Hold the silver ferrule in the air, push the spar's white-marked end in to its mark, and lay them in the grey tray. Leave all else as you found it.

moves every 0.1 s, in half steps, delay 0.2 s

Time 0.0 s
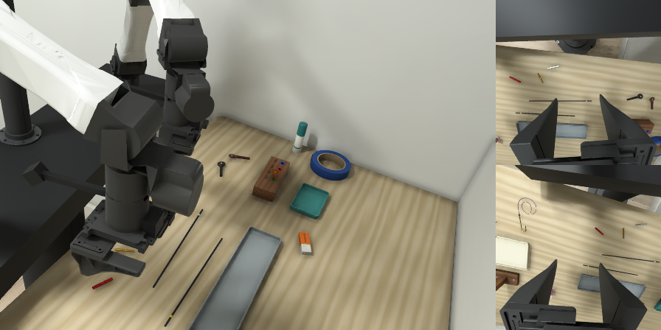C535 R462638371501600500527499596075 L470641446501600500527500596075

hold
R499506508500494500500 L507502499499506498500
R498514520501484502492 L518506501496516498492
R496524539502468503500 L532512502492530496500
R495532558505452503493 L551518503489544493495
R493540572505440503500 L561524505488554492500
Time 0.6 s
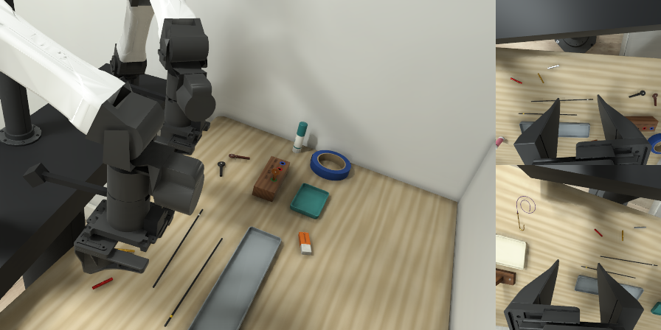C535 R462640375500600501517499598067 L473642446502600496536503593067

R491544576505436503494 L563526506485560491494
R491546576504436505500 L562528507487560493500
R492546573505438506495 L559530507487560493494
R493544572505438506500 L559528507487560493500
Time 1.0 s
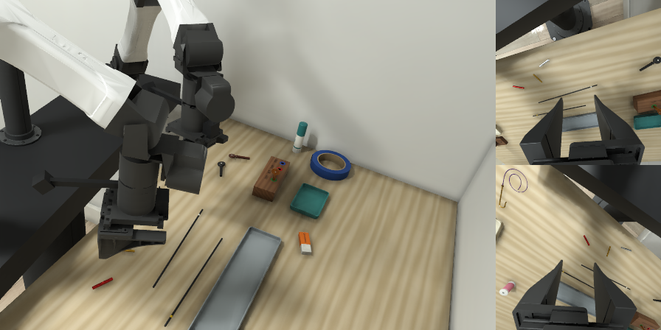C535 R461646387498600504483496598055 L483645447505599487564507577056

R490544572507436505494 L559526507485560491495
R489544573505436503500 L561526505485558491500
R489544573504436505495 L562528507487558493494
R490546574505436506500 L563530506487560493500
